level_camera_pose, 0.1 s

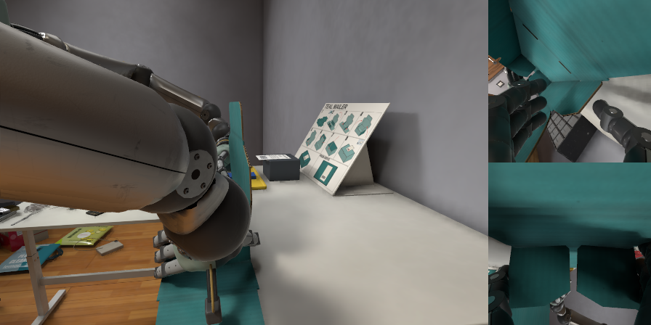R -60 239 406, -11 60 79, -98 8 -20, 126, tips 0 -76 144, 23 84 141, 0 82 141, -23 82 140. L -40 215 685, 12 50 -86, 69 58 44, 55, tips 0 37 145, 23 -35 147, 0 -35 147, -23 -35 147. Base. Camera 269, 0 22 98, 100 1 0
R485560352489560579402508480126t500500500i500500500m500500500r500500500 L490554421512550414569558544055t500500500i500500500m500500500r500500500 B500500500

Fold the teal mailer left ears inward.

R485560352489560579402508480125t500525507i500472509m500487505r500495503 L490554420512550414569558544059t500502500i500498500m500498500r500498500
